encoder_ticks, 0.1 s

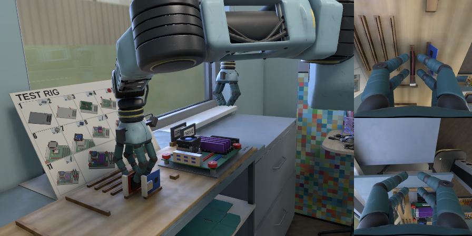R joints 99 61 -103 94 -80 80 33, 499 -295 136, 0 13 -99, -100 2 0, 17, tips 19 -17 131, 19 16 132, -19 17 131, -19 -17 131. L joints 95 62 -110 102 -91 74 -140, 465 300 61, 0 0 -100, -100 -1 0, 15, tips 19 16 131, 19 -16 131, -19 -16 131, -19 16 131. Torso joints 679. Base. Camera -5 783 342, 56 -80 -22, -82 -56 -5
3170,2746,878,3123,1140,2961,2423,17,19,-17,131,19,16,132,-19,17,131,-19,-17,131,3125,2755,791,3213,1011,2884,458,15,19,16,131,19,-16,131,-19,-16,131,-19,16,131,679,0,0,2048

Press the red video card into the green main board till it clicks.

3170,2746,878,3123,1140,2961,2423,17,18,-16,131,19,16,131,-19,18,131,-19,-17,131,3124,2756,790,3213,1009,2882,459,15,19,15,131,19,-16,131,-19,-16,131,-19,16,131,679,0,0,2048
